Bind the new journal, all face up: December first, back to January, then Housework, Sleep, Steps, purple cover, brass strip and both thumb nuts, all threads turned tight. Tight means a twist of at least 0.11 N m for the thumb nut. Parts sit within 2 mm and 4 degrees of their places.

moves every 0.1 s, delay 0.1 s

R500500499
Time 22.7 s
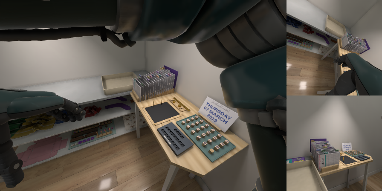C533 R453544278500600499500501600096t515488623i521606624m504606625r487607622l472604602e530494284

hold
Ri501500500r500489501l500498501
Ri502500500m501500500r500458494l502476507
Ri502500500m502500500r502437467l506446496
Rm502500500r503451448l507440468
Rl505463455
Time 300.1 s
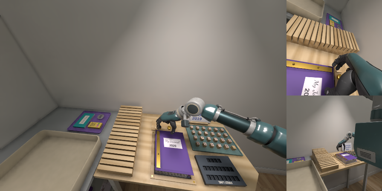C533 R531617342499600493418503557052t515514625i524582626m506579625r490540566l478540559e611566276

R497505525501523499500i500490500m500495500
R498506524501523499500t500502500i500495500m500497500
R498506522501522499500t500499500e492498512
R498507520501522499500t500506499i500496499m500495499r500500499l501500499
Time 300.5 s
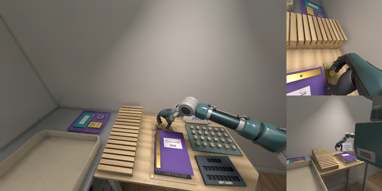C533 R530619354498600495444503583039t515519625i524574626m506572625r490540566l478540559e608565281

R498507518502523498500t500502500i500498500m500499500r499500500l501499500
R498508515502523498500t500504499i500497499m500498499
R498510511501522499500t500498500i500501500m500502500
R498510507501522499500
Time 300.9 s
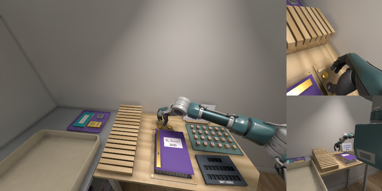C533 R530623360499600496470503595033t515523624i524571625m506571625r490540566l479539559e603566286

R497509503501523499500
R496509500502523499500r501500500
R496509499502523499500
R496508497501522499500
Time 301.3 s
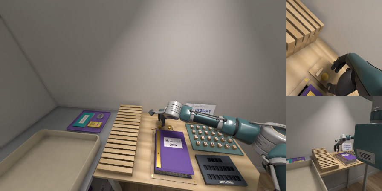C533 R529627361499600499503501600036t515521624i524572625m506572625r490540566l479539559e599569291

R497507497501521499500
R498506498501518499500
R499503499501513499500e491501507
hold
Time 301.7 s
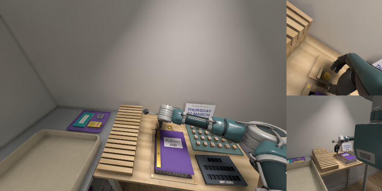C533 R528630360500600500528500596036t515521624i524572625m506572625r491540566l479539559e594572295

R499500499
hold
hold
R497507502
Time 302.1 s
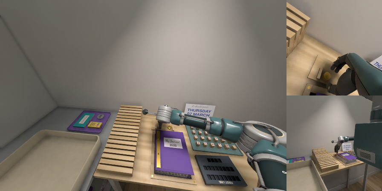C533 R528630360500600500529500596036t515521624i524572625m506572625r491540566l479539559e594572295

R495514504
R496517503
R498514500
R499509499
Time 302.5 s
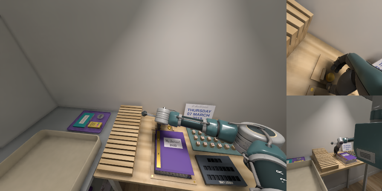C533 R527637361501600500529500596036t515521624i524572625m506572625r491540566l479539559e592575296

R500503499
hold
Rt500502500i500498500m500498500
Rt500505500i500496500m500496500
Ri500496500
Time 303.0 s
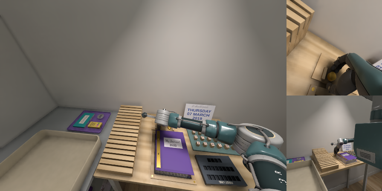C533 R527638362500600500529500596034t515522624i524571625m506571625r491540566l479539559e592576296

Rt500504500i500496500m500496500
Rt500503500i500496500m500496500
Rt500503500i500496500m500496500
Rt500503500i500496500m500496500
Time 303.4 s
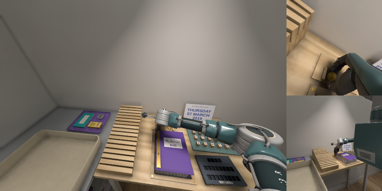C533 R527638362500600500529500596024t515527624i524566625m506566625r491540566l479539559e592576296

Rt500504500i500496500m500496500
Rt500499500i500495500m500501500
R499500499t500503499i500499499m500499499
Rt500510497i499497498m500496498r499500498l500501498
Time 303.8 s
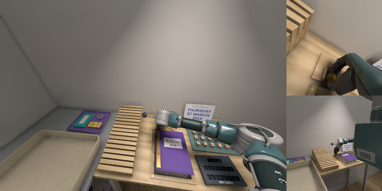C533 R527637362500600500529500596021t515527625i524562626m506564625r491540566l479539559e592576296

Rt501513497r500500497l500500497
Rt501509498r500500497l501500497
Rt501509498i499495499m500496499r500500497l501500497
Rm500495499r500500497
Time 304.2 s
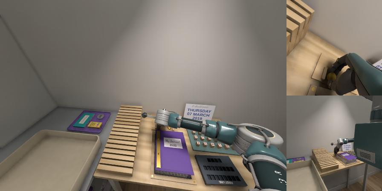C533 R527638362500600500529500596019t516530624i523563625m506564625r490540563l479539556e592576296

Rr500500497l500500498
Rt501510497m500495498r500500497l500500498
R499499499l500500498
R499494499r500501497l500501498e500493500
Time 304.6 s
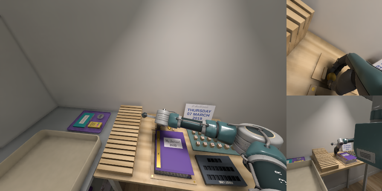C533 R527638362500600500529500596018t516530624i523563625m506563625r491540559l479539553e592576296

R499487499t500511497e500485500
R499481499m500495498l500501499e500481500
R499482499i500494498r499501499l500501499e500483500
R499487499m500494498e500489500
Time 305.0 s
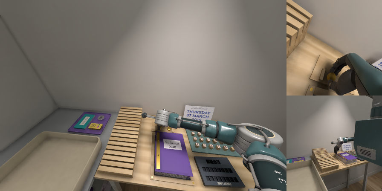C533 R527638361500600500529500596018t515530624i523563625m506563625r491541557l479540552e592575296

Rt501512497r499501499l500501499
Rr500502499
hold
hold
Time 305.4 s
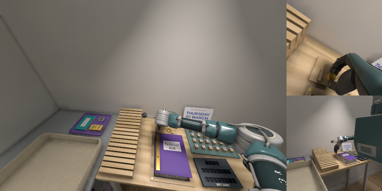C533 R527638361500600500529500596018t515530624i524562625m506563625r490543556l478542551e592576296

R499490499500497500500
R499480496500493500500
R497474487500485500500
R495474476500476500500
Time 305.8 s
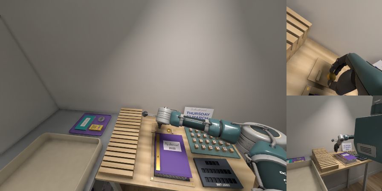C533 R527631359500600500518500598018t515530624i524562625m506563625r490543556l478542551e595573293

R493476468499471500500
R492481462499470500500t501514496m499493497e524487477
R491487459500470500500e524488475
R492491457500469500500e522490474
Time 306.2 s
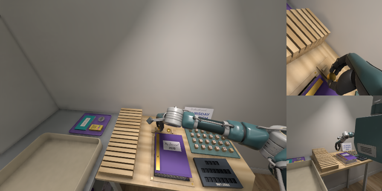C533 R524623345501600500476500597017t516530624i524562625m506563625r490543556l478542551e605567284

R492496456499469500500
R491502455499470500500
R490507456499471501500
R490509460499474501500
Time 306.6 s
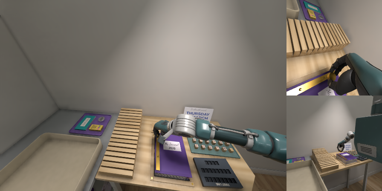C533 R521623326500600500436500577017t516530624i524562625m505563625r490543556l478542551e612566275

R491509469500479500500
R492508478500485500500
R494505488500492500500
R497502495
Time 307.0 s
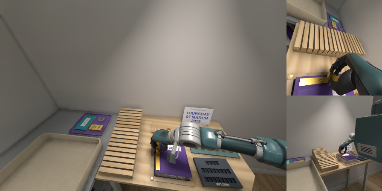C533 R518626317500600500420500561017t516530624i524562625m505563625r490543556l478542551e614567272

hold
hold
R500503495
R500507491
R500509489
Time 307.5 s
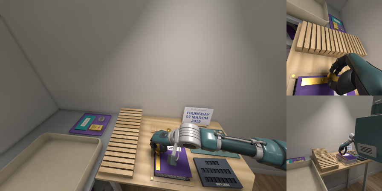C533 R518628315500600500420500560017t516530624i524562625m505563625r490543556l478542551e614568271

R499507490
R499504494
R499501497
hold
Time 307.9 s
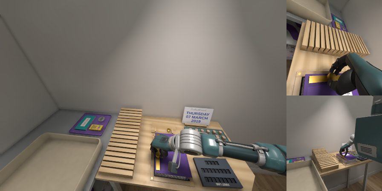C533 R518630313500600500420500561017t516530624i524562625m505563625r490543556l478542551e614569270

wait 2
R499501499
R499502499t501513496i498494498m501492496
R499503499
R499504499
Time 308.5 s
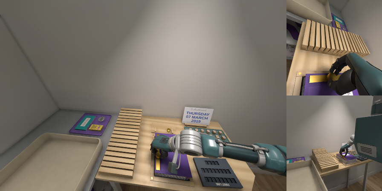C533 R518631312500600500420500561017t516530624i524562625m506563624r490543556l478542551e614569270

R499506499
R499506500
hold
R499499499i499495499m499494498
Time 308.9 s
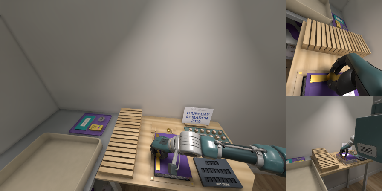C533 R518633313500600500420500560018t516529624i523562624m507562624r490543556l478542551e614570271

hold
hold
hold
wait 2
R500500500500517500500t501518494i499493498m500492497
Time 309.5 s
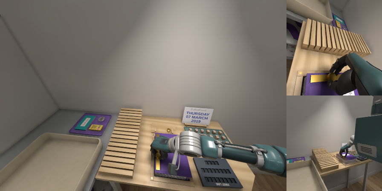C533 R518632312500600500420500560018t516530624i523562625m506562624r490543556l478542551e614570270

R500500500500533500500t501520494i499492498m500491497
R500500499500541500500t501517495i499493498m500492497
R499500500500542500500t501518494i498491497m500490496
R499500500500543500500e477520528
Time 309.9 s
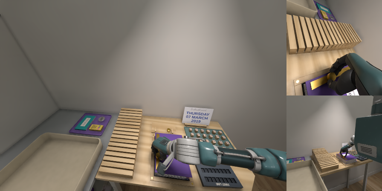C533 R518632312500600500455500589017t516531624i524562625m506563624r490543556l478542551e610577276

R499500499501542500500t501515496i499493498m500492497
R499500499501542500500t500505499i500498500m500498499
R500500499500535500500t500500499i500501500m500501500
R500500499499500499500t500499500i500502500m500502500e500497501
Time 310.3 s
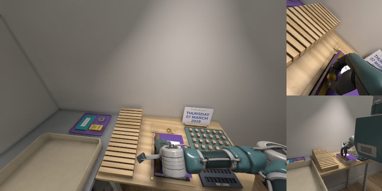C533 R518632312499600501514499599019t516529624i524562625m506563624r490543556l478542551e597587287

R500500499499463498500t501499500i500503500m500502500e533474474
R501499498500445499500t501499500i500503500m500502500
R500499498500442500500t500498500i500503500m500503500
R499499499500448500500i500502500e525471470
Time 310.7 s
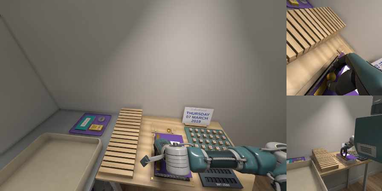C533 R519633312501600500465501594024t516527624i524566625m506566625r490543556l478542551e611576275

R498498500500455501500i500501500
R498498500500458501500
R499499500500460501500i500502500m500501500r500498504l500499504
R499499500500462501500t499499500r500499504l500499503
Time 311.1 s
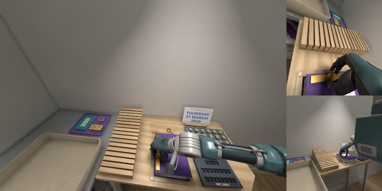C533 R518633312501600500412501547027t516526624i524568625m506568625r490542557l478541551e614568271

R499499500500463501500m500501501r500498507l501498505e495491510
R499499500500461500500l500500503
R498499500500457500500r500500503l500500503e487514518
R498499499500453500500r500500502l500500502
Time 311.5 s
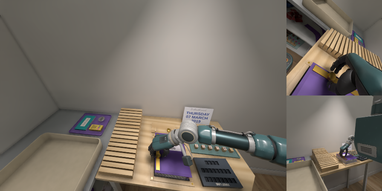C533 R518632313501600500400501500029t515525624i524569625m506569625r490540563l478540556e610568277

R498500498500448500500r500500502
R498499499500443500500l500500501
R498500499500439500500r500500501l500500501
R499500499500438499500t500501500i500499500m500498500r500500501l501499502e459502538
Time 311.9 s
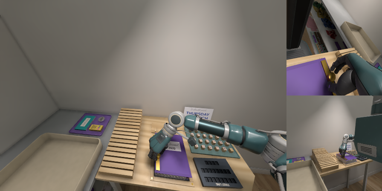C533 R518632312499600500429500430029t515525624i524569625m506569625r490540565l478540558e598573291

R499500498500438499500t500504500i500495500m500495500
R499500499501438498500m500495500e458495531
R499501499501438498500t500504500i500495500m500494500e461485527
R499500499501442499500t499499500i500495500e463468524
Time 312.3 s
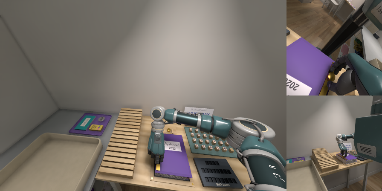C533 R518632312499600500511500401022t516527624i524565625m506564626r490540566l479539560e581570304

R500500499500479499500t500505499i499498500m500498499r500500499
R501500500500526499500t501513496i499494498m500496497r500500497l500500498e513491494
R502501501500554500500t502520493i498490496m499492495l501500497
R501500500501561500500m499493497r500500497
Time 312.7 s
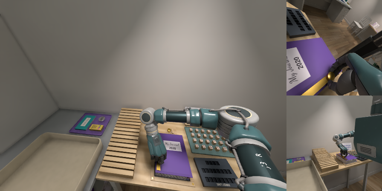C533 R518632312499600500508500400016t513531623i524563625m506561624r490540564l479539558e583564303

R501499499500563500500t505519494i498490497m500491497r500500497l501500497
R500499498500563500500r500500497
R501499498500563500500m500492497r500500497l500500498
R501500498500562500500t506519494r500500497l500500498e541496458
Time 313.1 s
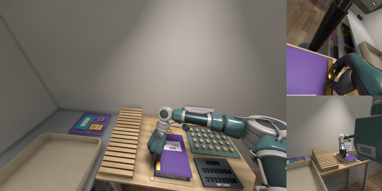C533 R518632312500600500427500432016t513531623i524563625m506560624r490540560l479539555e600567289

R501499498500557501500
R500499498500551501500r500501498l500501498
R499499497500547501500
R499499497500543500500
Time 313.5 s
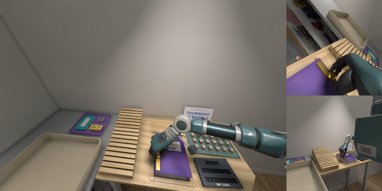C533 R518632313500600500400500501016t513531623i524563625m506560624r491541558l479540552e611565276

R499499496500539500500i498489496r499501498l500501499e511504481
R498499496500538501500e508518482
R498499496501540501500e504530484
R498499496501542500500r500502499l500501499e500537489
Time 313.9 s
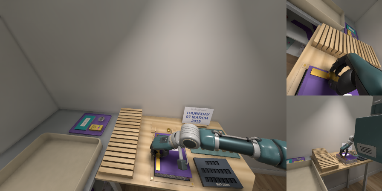C533 R519633312501600500416501554016t514531623i524563625m505560624r490542556l478541551e614571269

R497499497501545500500e492544497
R497499498500552501500e482547508
R497499498501559501500t504514496i499492497m500494497
R497499498501562501500t501505499i500497499m500498499
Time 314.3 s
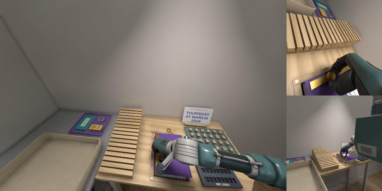C533 R519633312501600499474501597016t514531623i524563625m505560624r490543556l478542551e606590273

R496498498502554501500t500499500i500501500m500501500r500499500
R497497499501513500500t500499500i500502500m500502500e489507509
R498498500500468500500t501499500i500502500m500502500
R500498499500445500500t501499500i500503500m500501500
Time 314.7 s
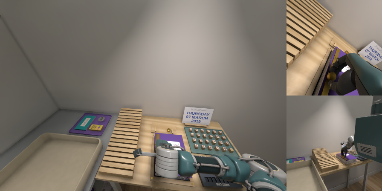C533 R519633312500600499505501600021t513528624i524565625m505563625r490542556l478542551e603594277

R500498498501441500500t500498499i500503500m500503500
R498498500501447501500m500503500e528461476
R498498500500453501500
R498498500500457501500r500500501l500500501
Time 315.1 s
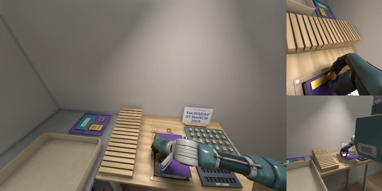C533 R518633312501600500432501574026t513526623i524568625m505566625r490542556l478542551e613579268

R499499500500458501500t501499501i500501500m501502500r500500503l500498504
R499499500500458501500r500499503l500499503
R498499500500457501500t501499501m501502500r500498506l501498505
R498499500500453500500r500499504l501500503
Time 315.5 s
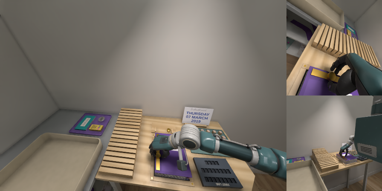C533 R518632312500600500402500521028t514525624i524569625m506568625r490541559l478540554e613576271

R498499499500450500500l500500503
R498499498500446500500r500500502l500500502
R498500498500441500500t501500500r500499503e468505539
R498500498500439499500r500500502l501500501
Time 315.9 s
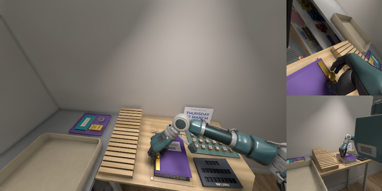C533 R518632312500600501414500449029t514525624i524569625m506569625r490540563l478540558e602579285

R498499499500438499500r500500502l501500502e460496540
R499500498500438499500t500504500i500496500m500496500
R499501498500438498500e460490532
R499501498500438498500t500504500i500496500m500496500e461472531
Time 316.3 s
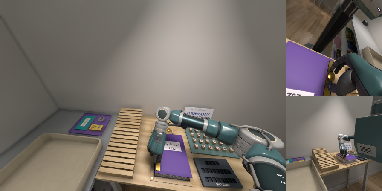C533 R518633312499600500497500400024t515527624i524566625m506566625r490540566l479539560e586577300

R499500500501439499500t500499500i500496500m500496500e462450529
R500499500501456499500i500496500m500496500e472456519
R500499499500480499500t500502500i499499500m500501500
Rt501511497i499496498m500497498r500500498l500500498
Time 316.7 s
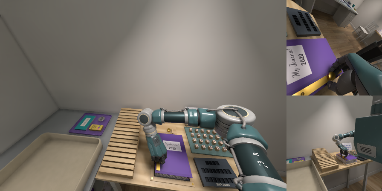C533 R518632312499600500555500417022t515527624i524565626m506563625r490540566l479539560e575562308

Rt502519495i498492497m499494497r500500497
R499500500500501500500t502520494i499490497m499492497l500500497
R499500499500518500500t502519494r500500497e509500496
R500500498501542500500t502519494i499489497m500492497r500500497l501501498
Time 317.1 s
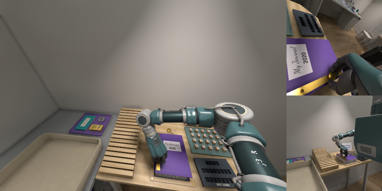C533 R518633312499600500554500416017t515531624i524564625m506562624r490540563l479540557e576562307

R500500499501557500500i498489497r500500497l501501498
R500500499500561500500r500500497l500501498e540505476
R500500499500562501500
R500500499500562501500t505519494i498491497r500501497l500500498e544500466
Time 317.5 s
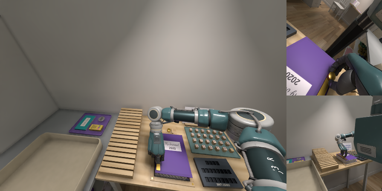C533 R518632312500600500477501403016t513531624i524563625m506561624r490540559l479541554e591564298

R500500498500562501500
R500500498500562501500l500501498
R500500498500557501500e535495461
R499500498500549501500t506519494i498490497r499501499l500501498e525486470
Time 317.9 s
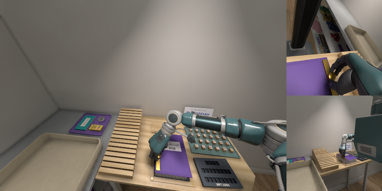C533 R518633312500600500410500457016t513531624i524563625m506562624r491541557l478541552e607563283

R499499498501544501500
R499499498501540500500
R499500498500537501500r500502499
R498500498500535501500
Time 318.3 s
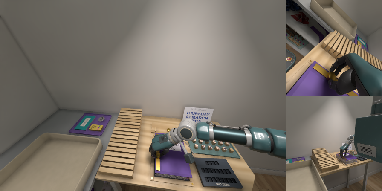C533 R519633313501600500402501518016t514531624i524563625m506561624r490542556l478542551e612559275

R498500497500536500500
R498500497501539500500
R498500498501541500500e501554488
R497500498501545500500e495569493
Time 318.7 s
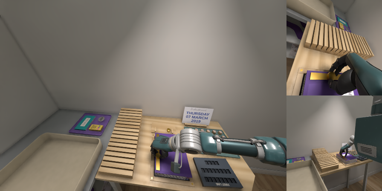C533 R519633312500600500425500566016t514531624i524563625m506561624r490543556l478542551e613567272

R499500498500556500500
R498499499501565501500t504512496i499494498m500496498
R497499499502564500500t500501500i500498500m500499500
R497498499502543499500t500499500i500501500m500501500
